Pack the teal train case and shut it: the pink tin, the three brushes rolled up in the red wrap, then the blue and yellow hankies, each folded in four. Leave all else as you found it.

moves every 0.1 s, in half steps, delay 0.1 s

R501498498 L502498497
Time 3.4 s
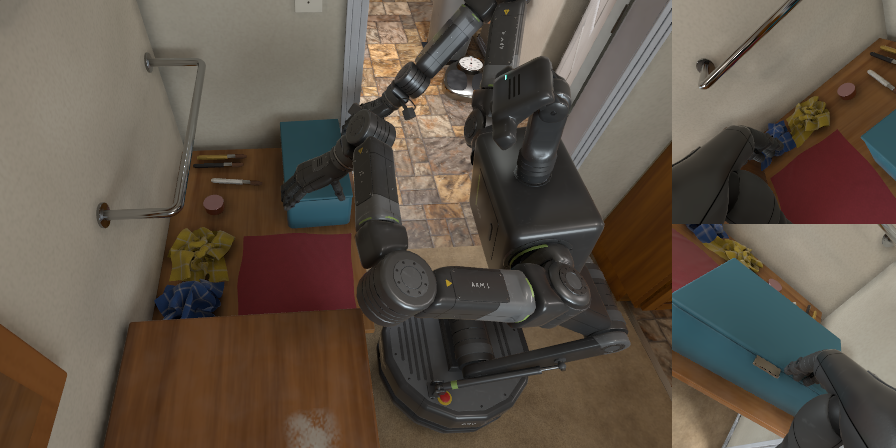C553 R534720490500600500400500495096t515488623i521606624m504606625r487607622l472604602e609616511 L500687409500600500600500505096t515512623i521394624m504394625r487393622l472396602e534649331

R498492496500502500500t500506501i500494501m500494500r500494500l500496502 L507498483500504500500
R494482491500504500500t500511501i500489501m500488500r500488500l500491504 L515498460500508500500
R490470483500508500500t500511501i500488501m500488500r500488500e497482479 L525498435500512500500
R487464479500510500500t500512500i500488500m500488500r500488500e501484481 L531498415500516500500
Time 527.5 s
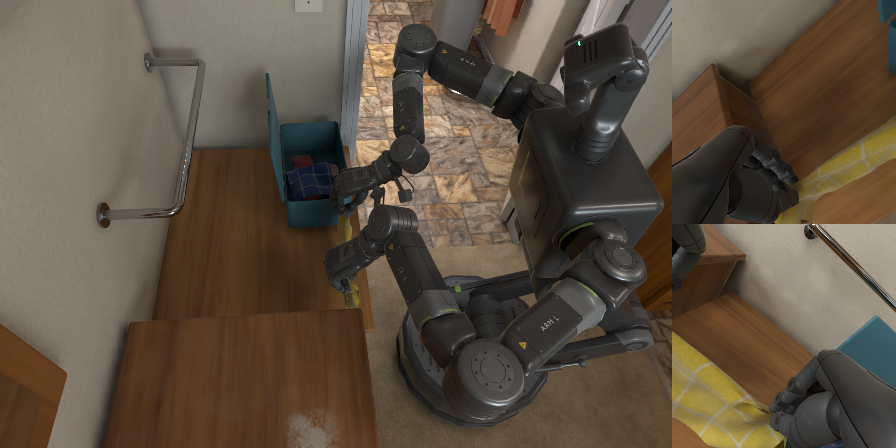C553 R516715422479598498403479491000t514538625i522548625m503549626r487547622l472549610e559654502 L518714375515599500599485505000t515463625i522449626m503451626r487453622l472451609e565661302

hold
hold
hold
hold
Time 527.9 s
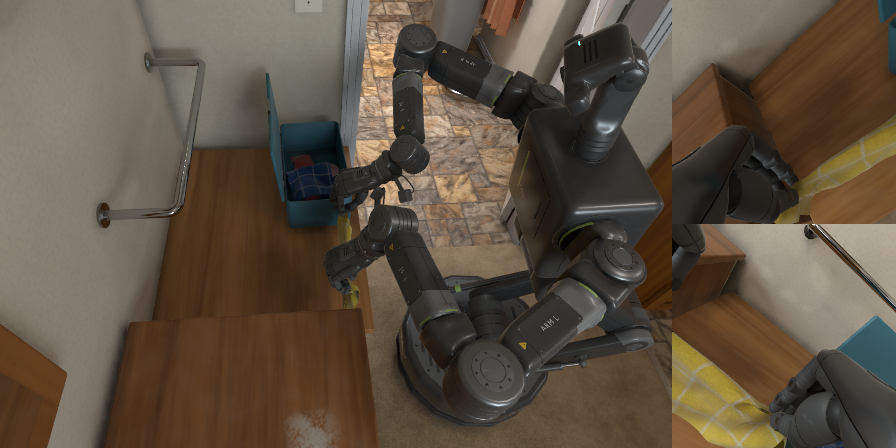C553 R516715422479598498403479491000t514538625i522548625m503549626r487547622l472549610e559654502 L519714375515599500599485505000t515463625i522449626m503451626r487453622l472451609e565661301

hold
hold
hold
hold
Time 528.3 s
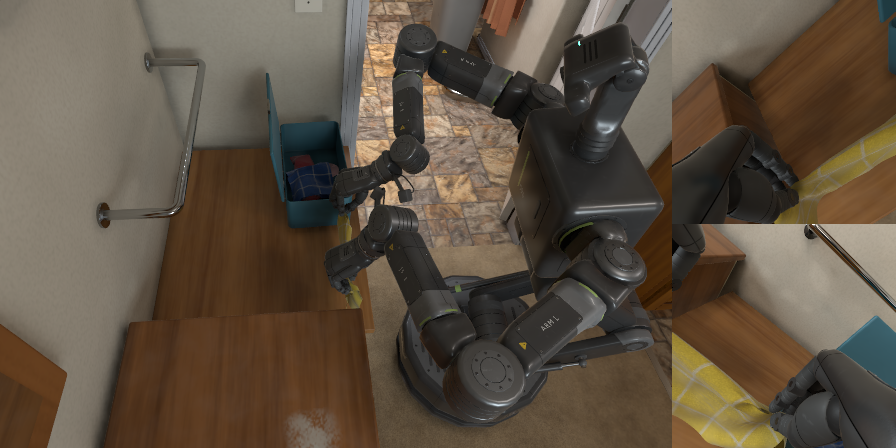C553 R516715422479598498403479491000t514538625i522548625m503549626r487547622l472549610e559654502 L519714375515599500599485505000t515463625i522449626m503451626r487453622l472451609e565661301

hold
hold
hold
hold
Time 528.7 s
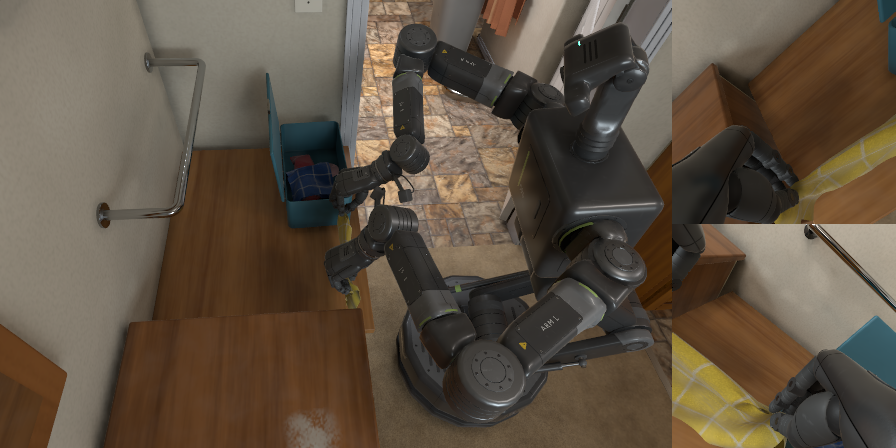C553 R516715422479598498403479491000t514538625i522548625m503549626r487547622l472549610e559654502 L519714375515599500599485505000t515463625i522449626m503451626r487453622l472451609e565661301

hold
hold
hold
hold
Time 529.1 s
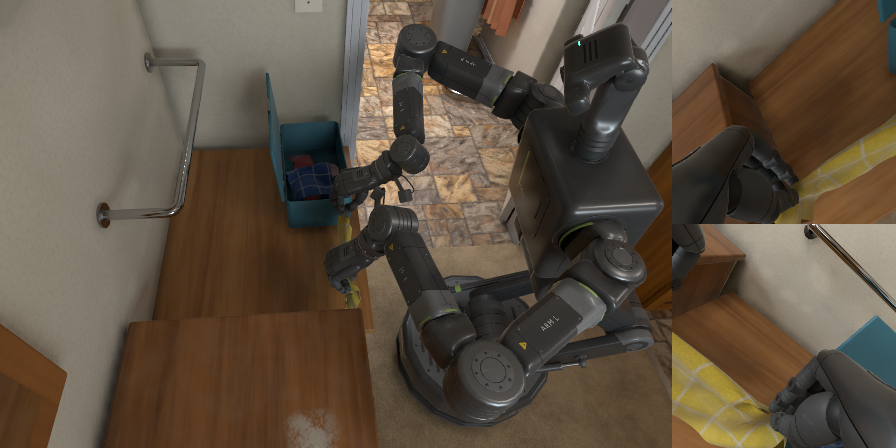C553 R516715422479598498403479491000t514538625i522548625m503549626r487547622l472549610e559654502 L519714375515599500599485505000t515463625i522449626m503451626r487453622l472451609e565661301

hold
R490496500501492498500 L492496502502510501500
R477494501501482498500 L481494504501520503500
R466492501501476496500 L469494503501528506500
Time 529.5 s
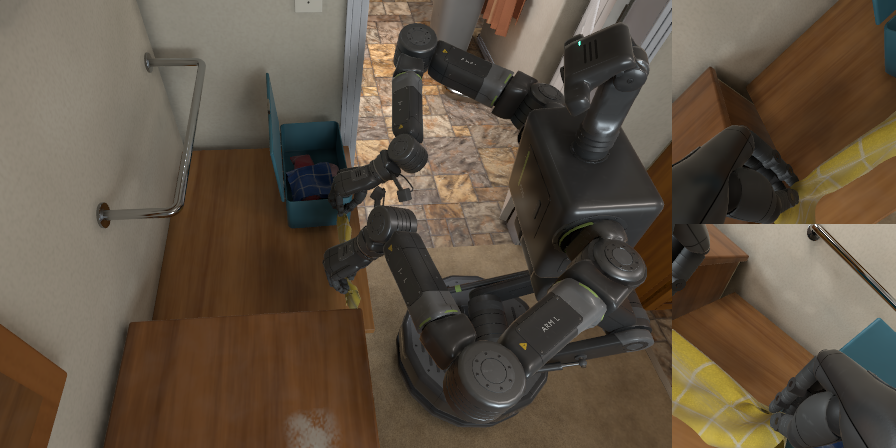C553 R515714422480598498403480487000t514538624i522548625m503549626r487547622l472549610e559654502 L517714375515599500599485500000t515463625i522449626m503451626r487453622l472451609e565661301

R461492500501474496500 L465494505501530506500
R456492501501476496500 L463494501501526506500
R454494500501482496500e501490498 L463494501500518507500
R451494498500490493500 L464496500502510511500
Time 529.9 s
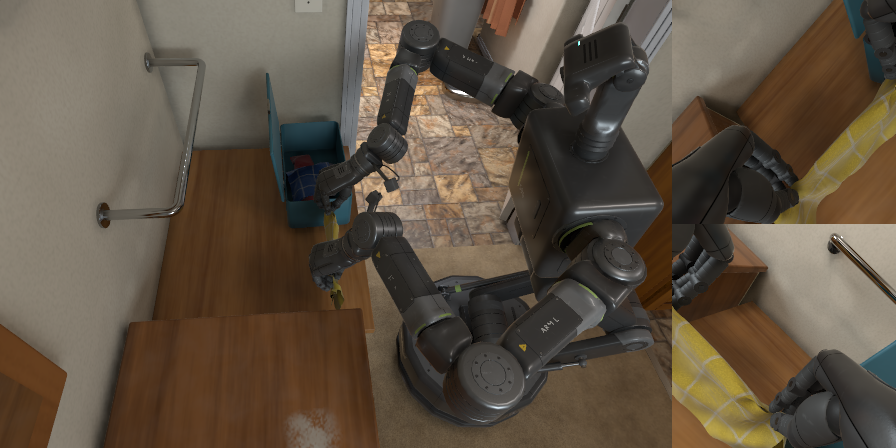C553 R506714422484599496406483471000t514538624i522548625m503549626r487547622l472549610e561653505 L510713375512599498598488482000t515463625i522449626m503451626r487453622l472451609e565662301

R447496496501496491500 L465498498503504517500
R444498493503500488500 L465500495504500522500
R442500492505500486500 L465500495506498526500
R442500492503500488500 L466500496508496524500
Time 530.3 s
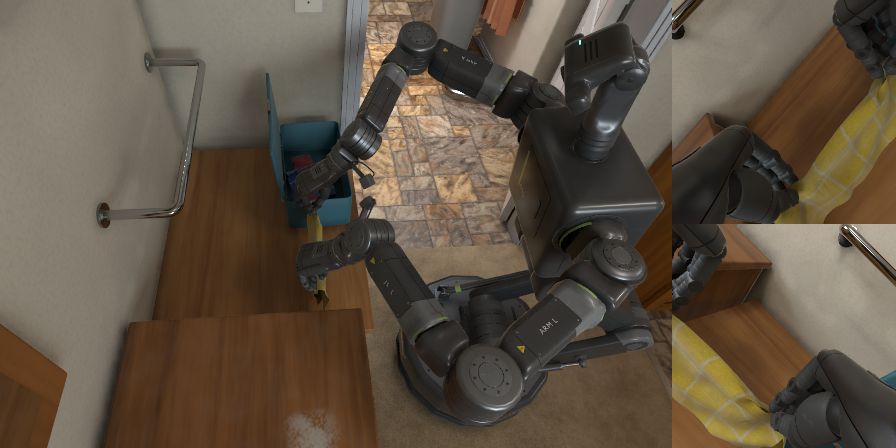C553 R495713421492600497406492468000t514538624i522549625m503549626r487547622l472549610e559652500 L501714375499600500598501479000t515463625i522449626m503451626r487453622l472451609e565664301

R447502493504500491500e479498452 L469502496504496522500
R449504490503504492500e479504449 L469506496502492518500
R451508486502506494500e478512447 L469512496502486516500e492510512
R454518483502510494500 L471518497501478513500
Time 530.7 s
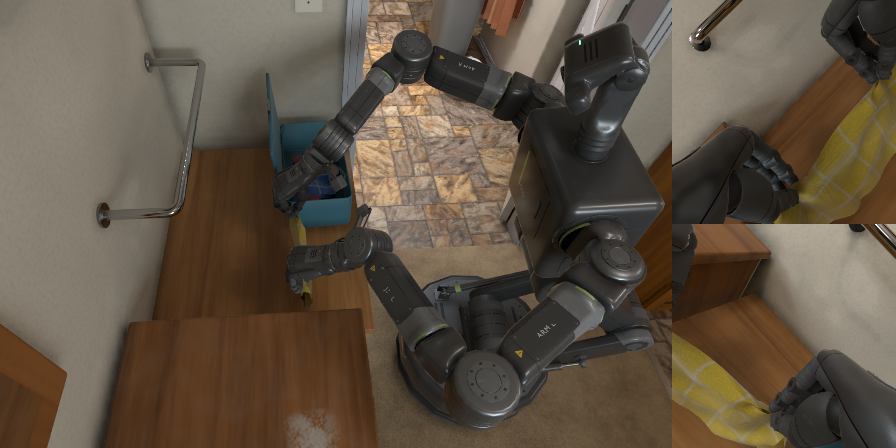C553 R484715418500600500405500469000t514538624i522549625m503549626r487547622l472549610e554652491 L493715374484599502597516484000t515463625i522449626m503451626r487453622l472451609e566667300

R456520482502512497500 L473520496501472513500
R465520484501512498500 L481520496500474510500
R473514486501508498500 L484514499500480507500
R486506493 L491506499499488504500
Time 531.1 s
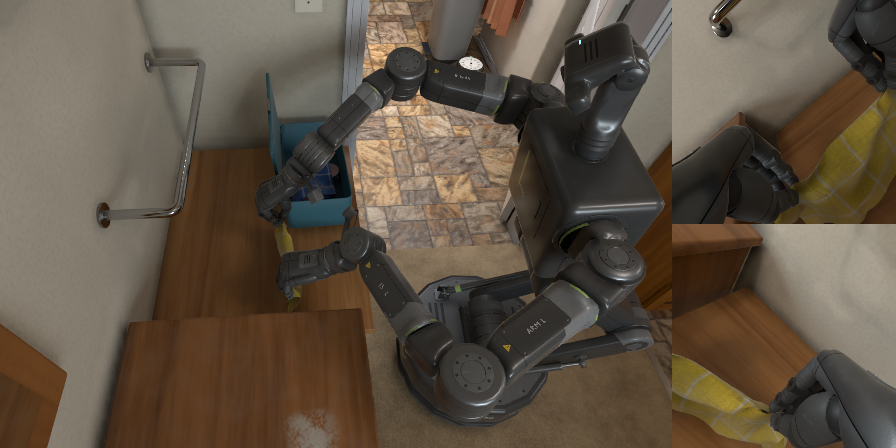C553 R475719415503600501403503477000t514538624i522549625m503549626r487547622l472549610e551656480 L487719373477597500597523501000t514463625i522449626m503451626r487453622l472451609e563671304

R497502498500502500500
hold
hold
hold
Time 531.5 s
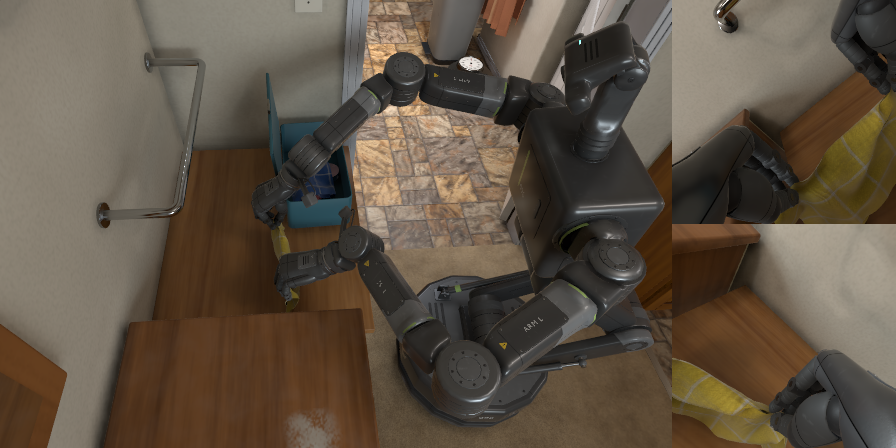C553 R474720414504600501403504478000t514538624i522549625m503549626r487547622l472549610e550658476 L487720373476597499597524505000t514463625i522449626m503451626r487453622l472451609e562672306

hold
hold
hold
hold
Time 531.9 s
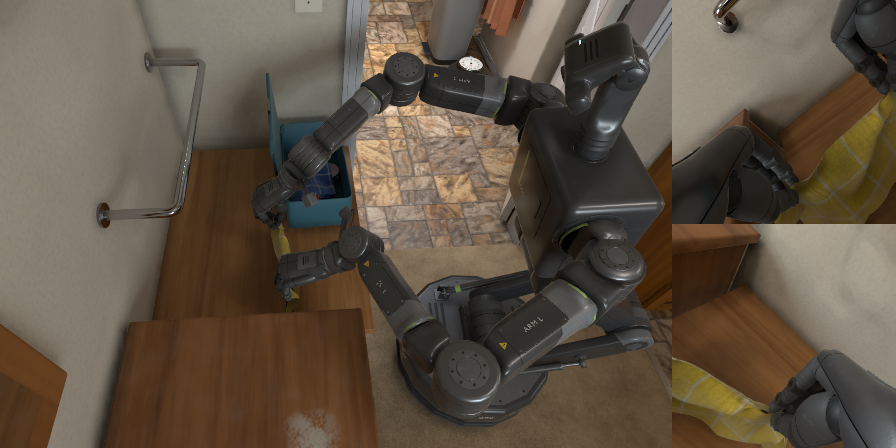C553 R474720414504600501403504478000t514538624i522549625m503549626r487547622l472549610e550658477 L487720373476597499597524504000t514463625i522449626m503451626r487453622l472451609e562672306

hold
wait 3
R510506500499498502500 L509506501502498501500
R518514495 L518516502
R523522494499496504500 L525524502501496503500
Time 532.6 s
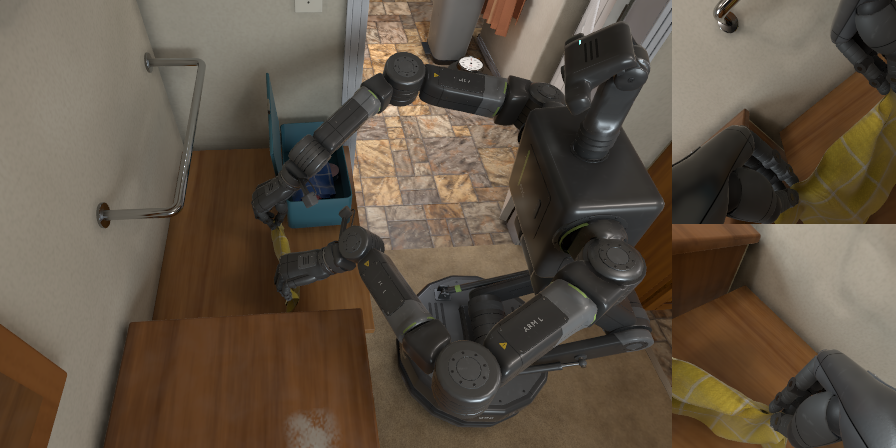C553 R474720414503600501403503477000t514538624i522549625m503549626r487547622l472549610e550658477 L487720373475597499597525505000t514463625i522449626m503451626r487453622l472451609e562672305

R526524494499496504500 L527524504499496504500
R529528496499498504500 L528526505499496504500
R529528496498498503500 L529526503
R530526499498498503500e502504511 L529526503501496503500e501510498
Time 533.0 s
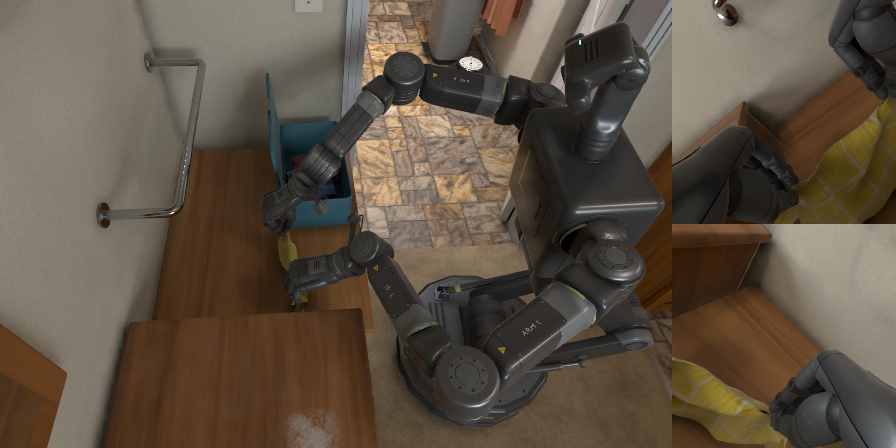C553 R479726413500600500403500475000t514538624i522549625m503549626r487547622l472549610e550659480 L492726373473596499596527508000t514463625i522449626m503451626r487453622l472451609e563676305

R529524503 L528524502499496504500e501512498
R530522506501500503500 L529524503e503516499
R532524510501500503500 L532524503498498503500
R532524510499500504500 L530522501499498504500
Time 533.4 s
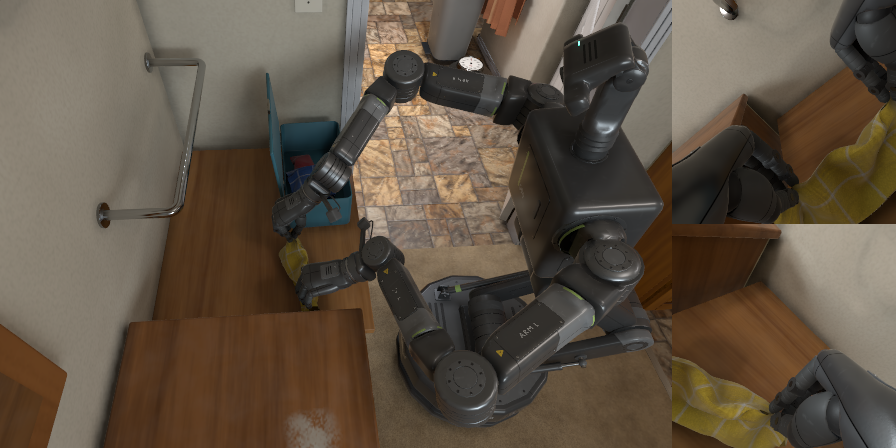C553 R485732413498600500403498475000t514538624i522549625m503549626r487547622l472549610e551660483 L498732374471596498595529510000t514463625i522449626m503451626r487453622l472451609e564679304

R534526511 L529524503499498504500
R533526513499500502500 L532524503499498504500
R533522513499500502500 L531522504
R534522511499500502500 L532522503499498504500
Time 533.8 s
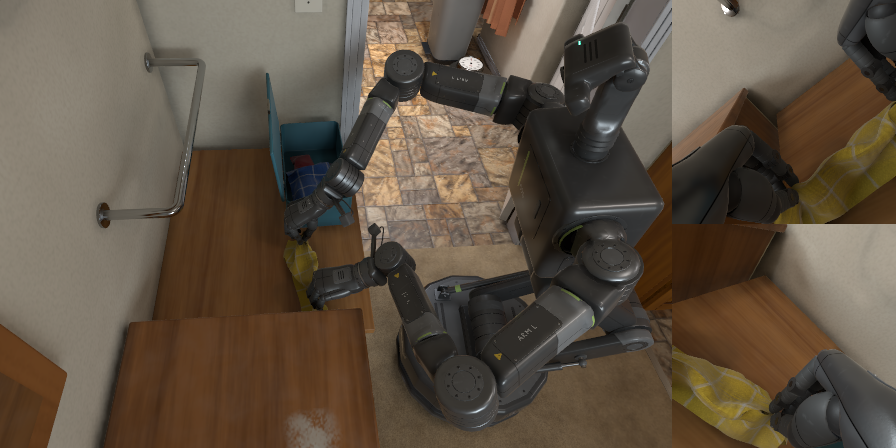C553 R491737415496600499403496474000t514538624i522549625m503549626r487547622l472549610e552663488 L504737374468595497594532511000t515463625i522449626m503451626r487453622l472451609e566683304

R535522509499500502500 L532520503
R535522509 L535520502e503514502
R535522509499500502500e505512513 L535520502499498502500e503512502
R538524509e505512513 L538522504498498503500e505518503
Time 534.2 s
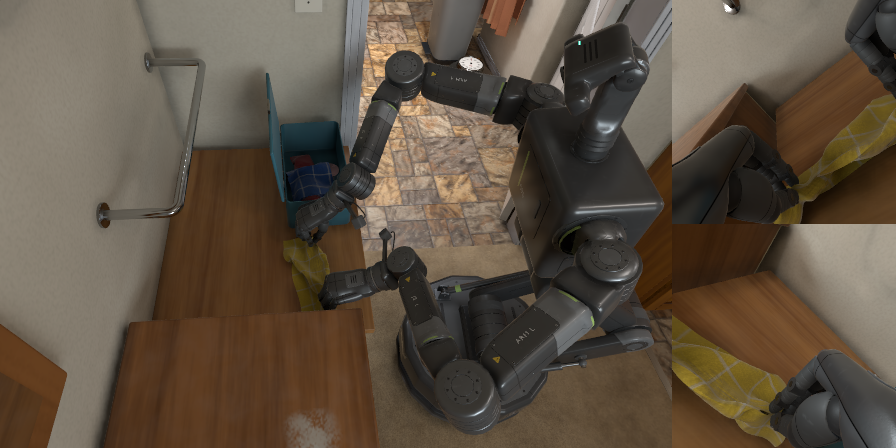C553 R498742417495600499403495475000t514538624i522549625m503549626r487547622l472549610e554666492 L510742374466594496593534512000t515463625i522449626m503451626r487453622l472451609e567687303

R539524510501500503500e505514513 L540520505499498504500e507520504
R539524510 L539520503
R534520506 L535516502
R530516506 L530514501499500502500
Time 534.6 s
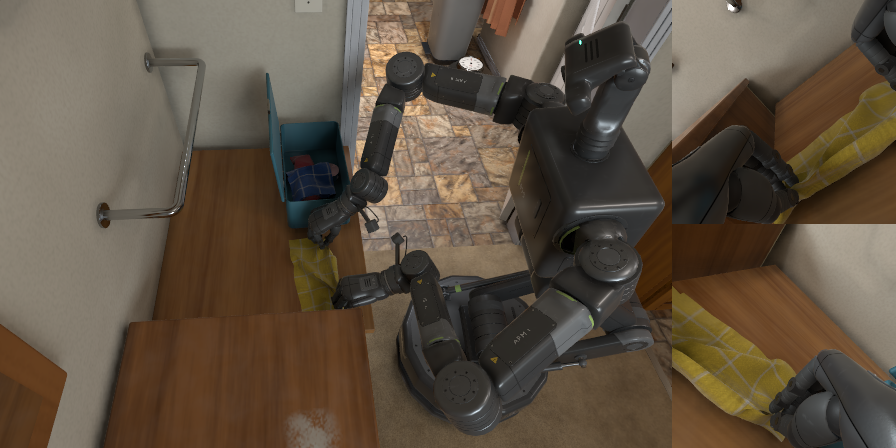C553 R505747418493600498404493474000t514538624i522549625m503549626r487547622l472549610e555669495 L518746375464593496592536513000t515463625i522449626m503451626r487453622l472451609e568691304

R523510506 L523510501
R512506503
L504500501500498500500
hold
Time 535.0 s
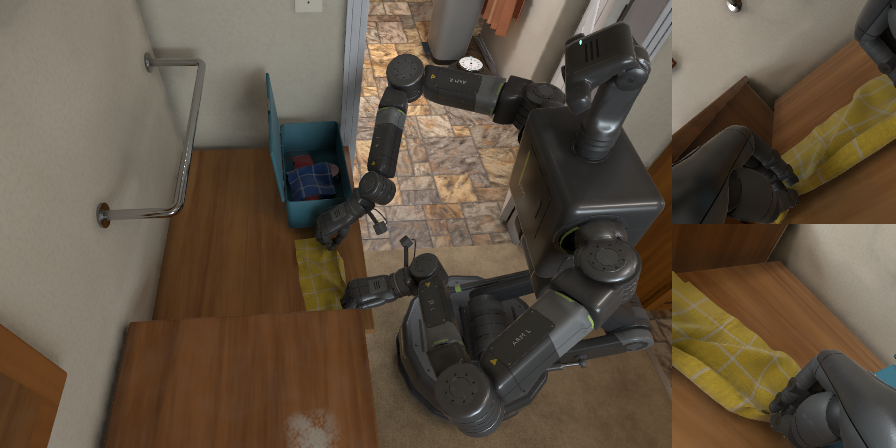C553 R510750419493600498404493474000t514538624i522549625m503549626r487547622l472549610e556671497 L522749375463593495592537512000t515463625i522449626m503451626r487453622l472451609e569694304

hold
R503496499499500502500
hold
R502498501
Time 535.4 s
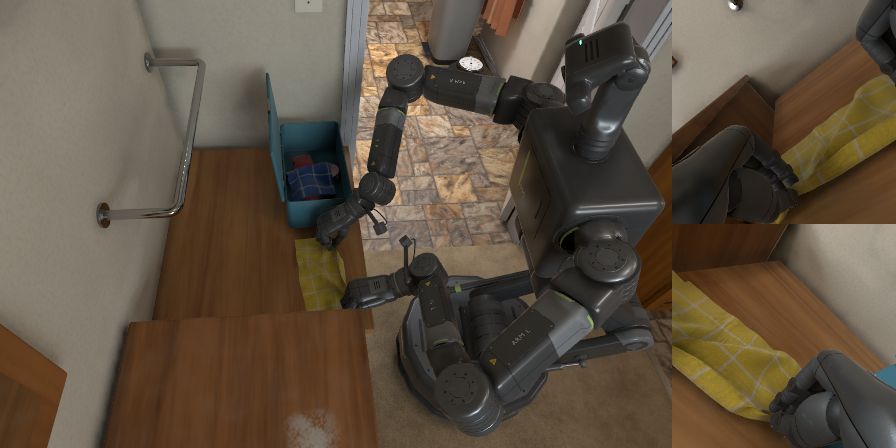C553 R510750419493600498404493474000t514538624i522549625m503549626r487547622l472549610e556671497 L522749375463593495592537513000t515463625i522449626m503451626r487453622l472451609e569694304

hold
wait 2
L500500500
hold
hold
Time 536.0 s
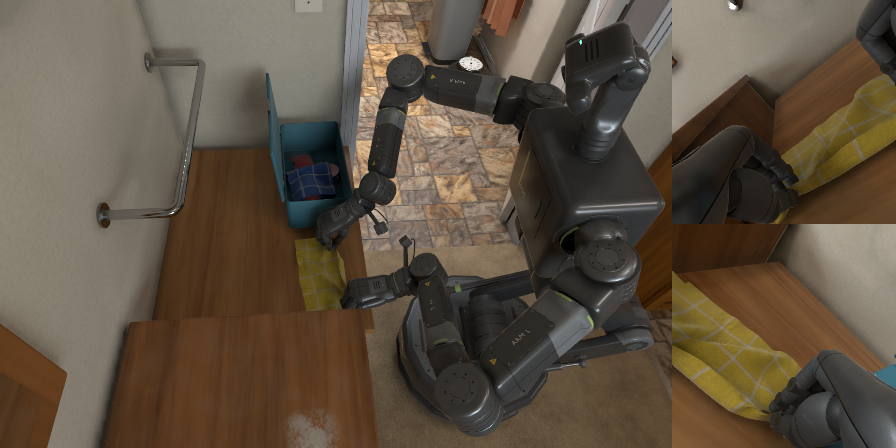C553 R510750419493600498404492475000t514538624i522549625m503549626r487547622l472549610e556671497 L522749375463593495592537513000t515463625i522449626m503451626r487453622l472451609e569694304

hold
R507500500501502498500
R513500502501504496500
R516500501502504494500
R515500503502504494500
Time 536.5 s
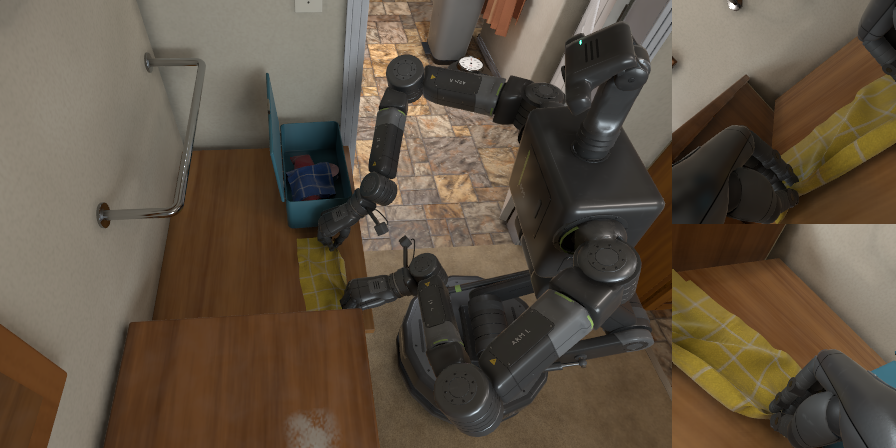C553 R511751420495600499403495476000t514538624i522549625m503549626r487547622l472549610e556671497 L522749375463593495592537513000t515463625i522449626m503451626r487453622l472451609e569694304

hold
hold
hold
Rt504524490i498487494m501494496r500502500l500502500
Rt502511496i499501500m501503499r500507500l499507500
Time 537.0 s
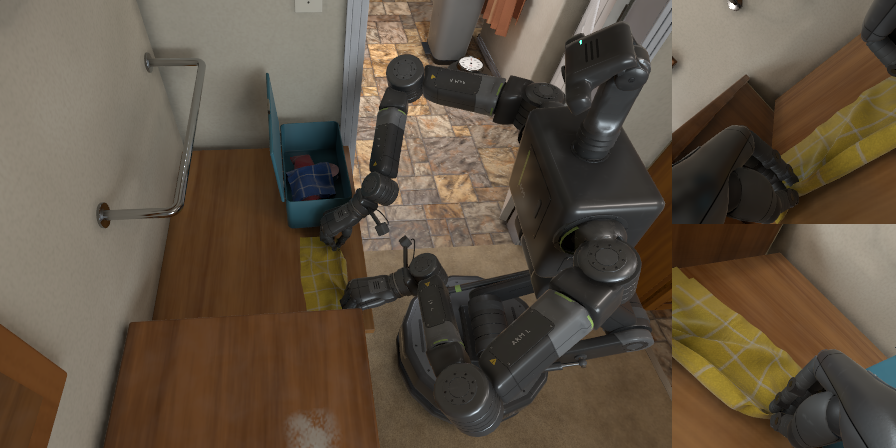C553 R513751420497600499403497478000t514538624i522549625m503549626r487547622l472549610e556671497 L522749375463593495592537513000t515463625i522449626m503451626r487453622l472451609e569694304

Rt502496499i500511501m500513500r499516500l499513500
Rt503490500i502516500m500513500r500513500l500514500
Rt502487501i502515499m500514500r501507499
Rt500491501i501509499m500507500r501506500l500507500
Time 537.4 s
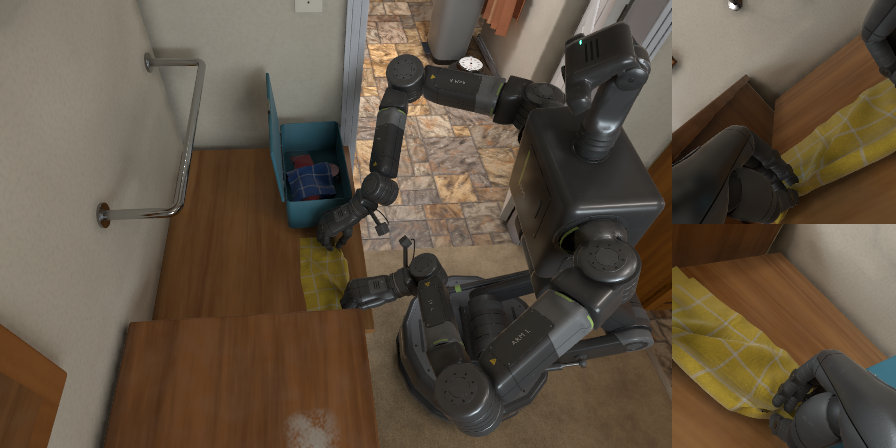C553 R513751420497600499403497477013t515533624i520560625m504561625r487561622l471562610e556671497 L522749375463593495592537513000t515463625i522449626m503451626r487453622l472451609e569694304

Rt500497500i500503500m500502500l501505500
hold
Rt500501500
Ri500499500
hold
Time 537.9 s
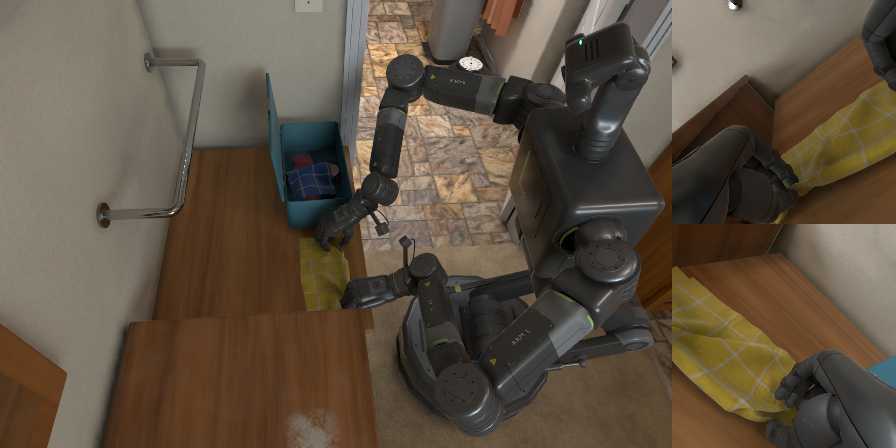C553 R513751420497600499403497477023t515528624i521566625m504565625r488566622l473568610e556671497 L522749375463593495592537513000t515463625i522449626m503451626r487453622l472451609e569694304

hold
R502490501t500494500i500506500m500506500r500506500l500506500
R502482501
R500476500
R500474500e498480499
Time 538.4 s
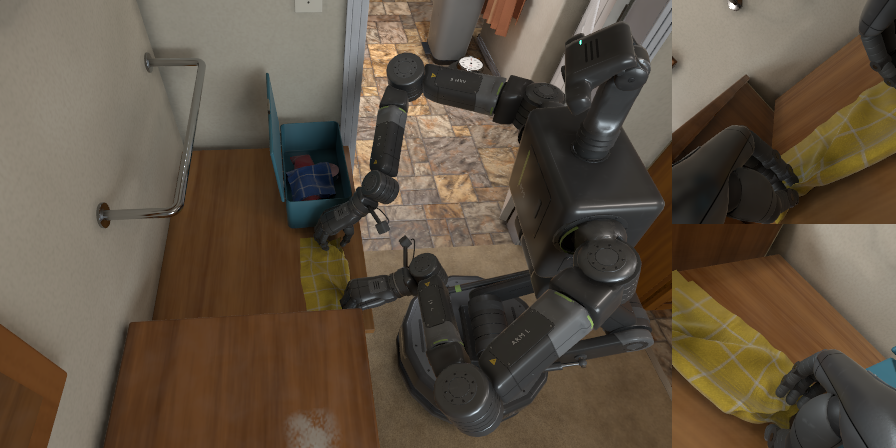C553 R513749420497600499403497477032t515523624i521571625m504570625r488571622l473573610e556670497 L522749375463593495592537513000t515463625i522449626m503451626r487453622l472451609e569694304

R500472500499502502500e499478502
R496470499
R486470500499504497500
R470468501501506496500
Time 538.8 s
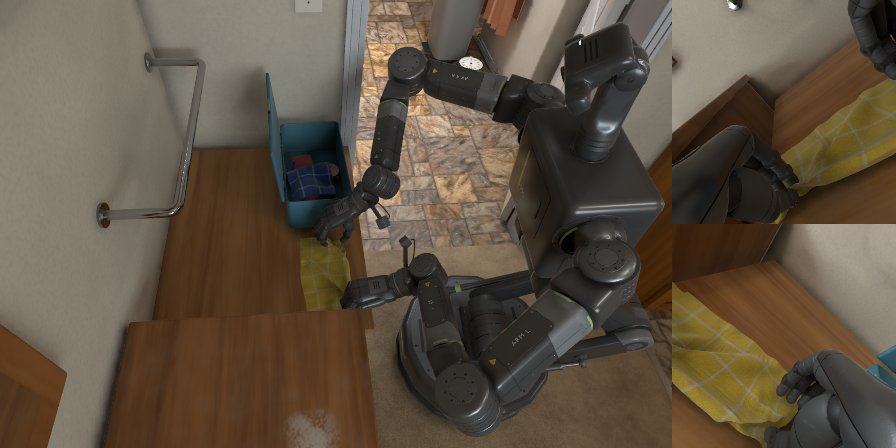C553 R512743420496600499402496478034t515522624i521571625m504571625r488572622l473574610e556667497 L522749375463593495592537513000t515463625i522449626m503451626r487453622l472451609e569694304

R460472502501508496500
R453476502502510497500
R454488500504510498500
R458498498508508498500e488494465
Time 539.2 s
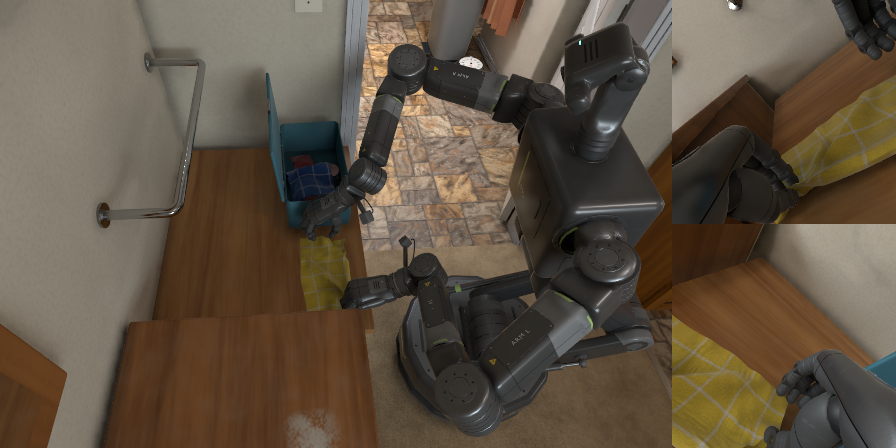C553 R503738420499600500401500485034t515522624i521571625m504571625r488572622l473574610e555663495 L522749375463593495592537513000t515463625i522449626m503451626r487453622l472451609e569694304

R463506497510506500500e485498461
R465506498511506502500e487500462
R474510499511504502500
R479504498509502504500
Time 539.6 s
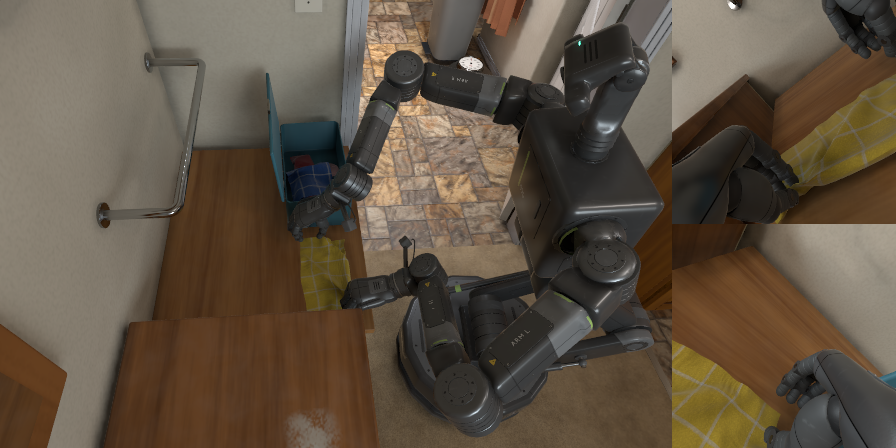C553 R495740420500600507401501489034t515522624i521571625m504571625r488572622l473574610e552663487 L522749375463593495592537513000t515463625i522449626m503451626r487453622l472451609e569694304

R491502499
hold
R502498501
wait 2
R505504503500496500500t500501500r500497500l500497500
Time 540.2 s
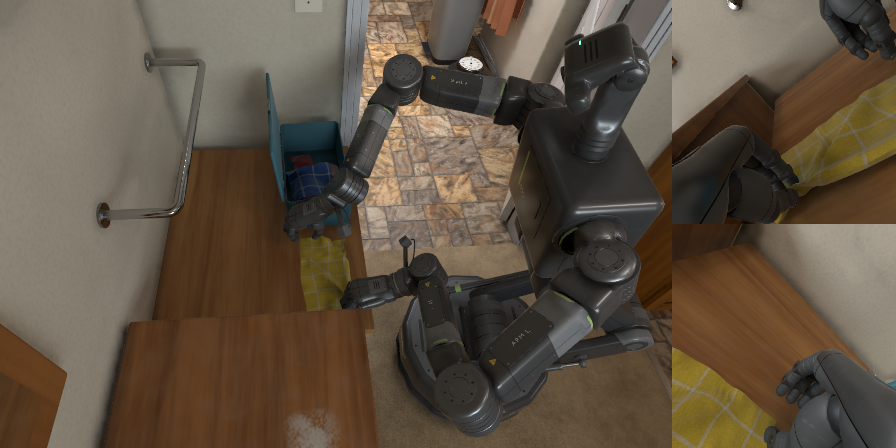C553 R493741420499599510401500490034t515522624i521571625m504571625r488572622l473574610e551663484 L522749375463593495592537513000t515463625i522449626m503451626r487453622l472451609e569694304

R510510507500492500500t501508499i500497500m500498500
R512516511497488501500t500503500i500499500l500499500
R513516513497488501500t500505499i500498500l500499500
R512516511497488501500t501512497i500493499m500496499
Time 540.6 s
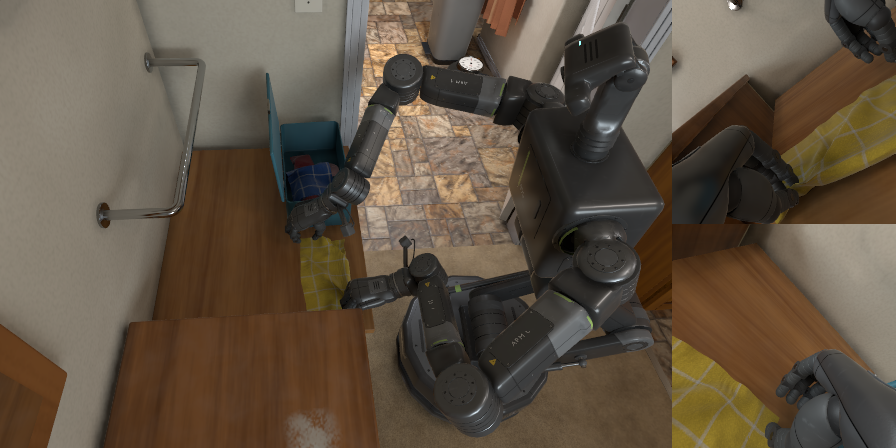C553 R494743421498600510401500485028t516527624i521570625m504570625r488569622l473571610e552664486 L522749375463593495592537513000t515463625i522449626m503451626r487453622l472451609e569694304

R512512508498490499500t500501500i500499500m500499500
Rt500496501
R504500501500498500500t499492502
hold
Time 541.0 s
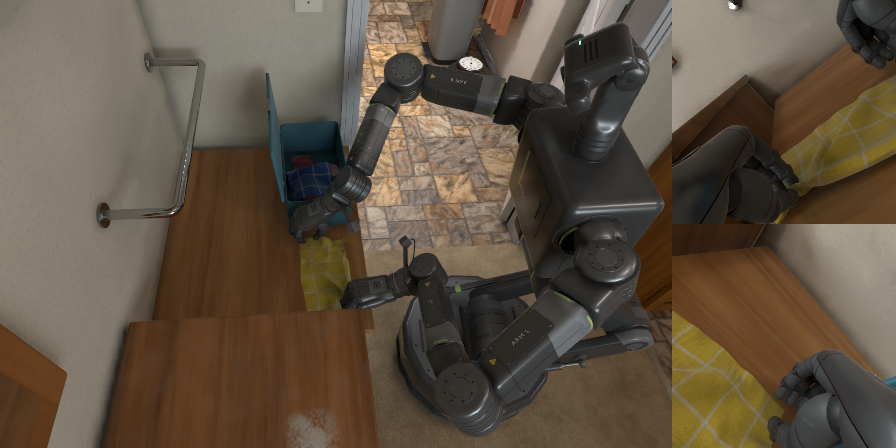C553 R496746422498600508402500478023t516530623i521567625m504568625r488569622l472571610e553666490 L522749375463593495592537513000t515463625i522449626m503451626r487453622l472451609e569694304

hold
Rt500499500
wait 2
R502500501
R502504501
R501508503
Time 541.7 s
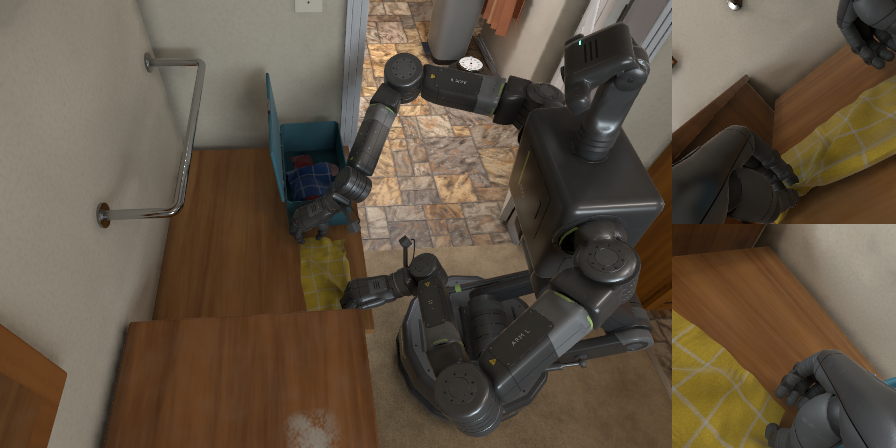C553 R496746422498600509402500478028t515525624i521569625m504568625r488569622l472571610e553666490 L522749375463593495592537513000t515463625i522449626m503451626r487453622l472451609e569694304

R502510501
R503510502
R503510502
R502510504
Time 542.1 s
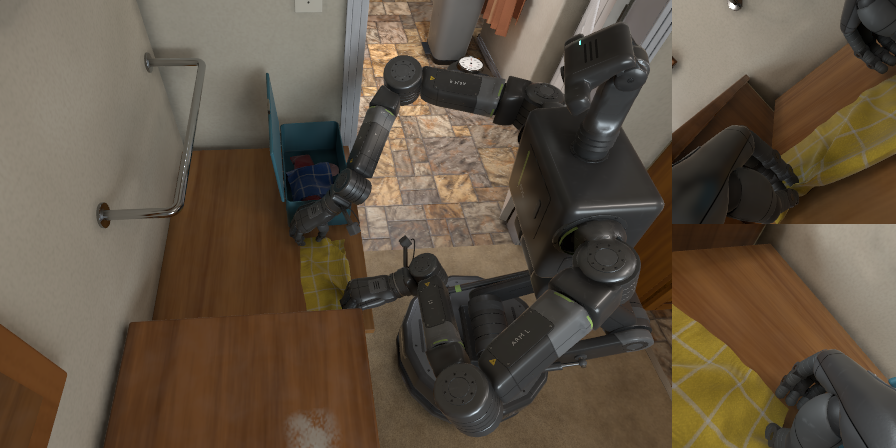C553 R496748422498600508402500478028t515525624i521569625m504568625r488569622l472571610e553668489 L522749375463593495592537513000t515463625i522449626m503451626r487453622l472451609e569694304

R501510503
R502510501
R502508501
R502504501
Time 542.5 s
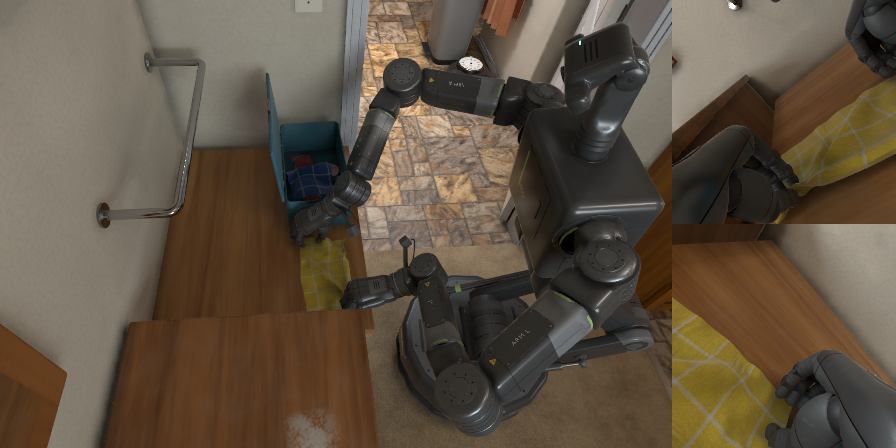C553 R496751423498600509402500478028t515525624i521569625m504568625r488569622l472571610e553669489 L522749375463593495592537513000t515463625i522449626m503451626r487453622l472451609e569694304

R502500501
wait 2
R502498501
R502500501
R502502501
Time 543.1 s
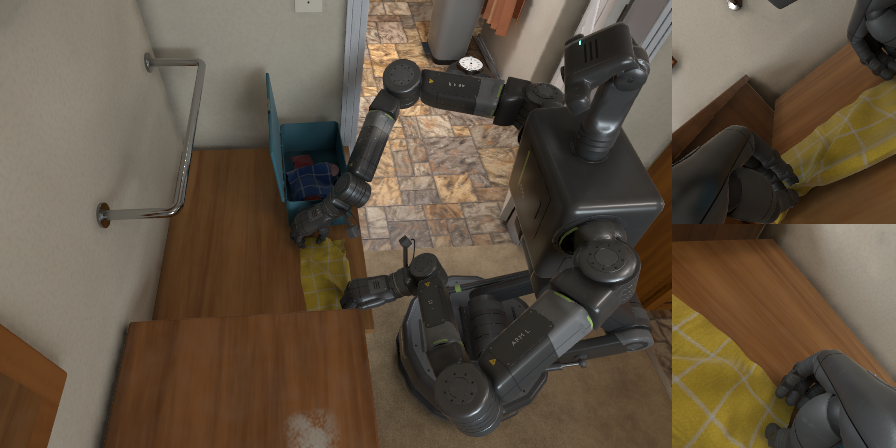C553 R496752423498600509402500478028t515525624i521569625m504568625r488569622l472571610e553670489 L522749375463593495592537513000t514463625i522449626m503451626r487453622l472451609e569694304

R502504501
R502504501
R502504501
hold
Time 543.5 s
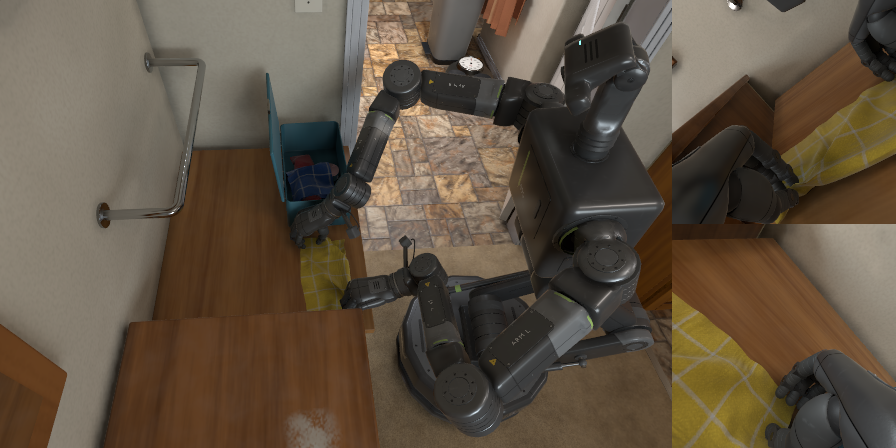C553 R496753423498600508402500478028t515525624i521568625m504568625r488569622l472571610e553670489 L522749375463593495592537513000t515463625i522449626m503451626r487453622l472451609e569694304

hold
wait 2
Rt500504500i500497500m500496500r500495500l500496500
Rt500505500i500496500m500495500r500494500l500495500
Rr500494500l500495500
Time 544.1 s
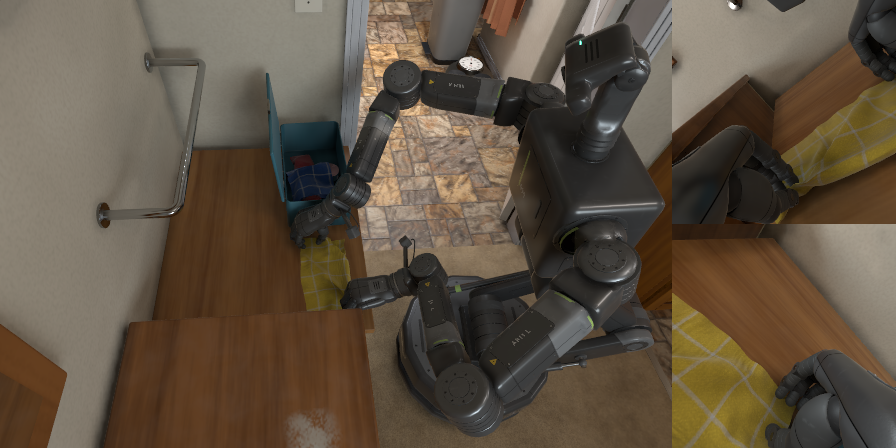C553 R496753423498600508402500478026t515526624i521567625m504566625r488566622l472569610e553671489 L522749375463593495592537513000t515463625i522449626m503451626r487453622l472451609e569694304

Rt500505500i500496500m500495500r500494500l500494500
Rt501505500i500496500m500495500r500494500l500494500
Ri500496500m500495500r500494500l500494500
R502502501t501505500i500496500m500495500r500494500l500494500
